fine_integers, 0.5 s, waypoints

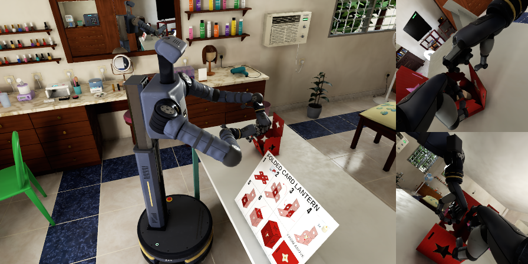R 523 121 129, 63 30 -72, 65 31 70, 25, tips 17 20 106, 17 76 107, 6 44 75, -10 40 66, -22 39 60. L 552 182 103, 1 0 -100, -38 92 0, 0, tips 17 -34 107, 20 -47 106, 7 -45 62, -10 -43 56, -22 -42 51. Base. Camera 331 -1147 917, -11 85 -52, 99 10 -3
52320,12140,12940,13888,21873,8858,2484,1743,2019,10617,1656,7612,10699,573,4396,7454,-999,4020,6643,-2164,3907,5992,55248,18194,10338,-6133,30716,-6,0,1673,-3373,10695,2009,-4661,10575,656,-4467,6226,-1012,-4326,5588,-2178,-4208,5105,0,0,0

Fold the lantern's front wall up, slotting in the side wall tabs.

56082,11871,12106,14068,22167,8552,3048,1644,1390,10702,1657,7624,10704,573,4393,7391,-1000,4020,6649,-2141,3910,6003,55266,18210,9818,-6125,30820,13,0,1870,-4875,9988,2602,-2674,8204,638,-4429,6363,-1024,-4343,5563,-2198,-4198,5143,16,0,-2
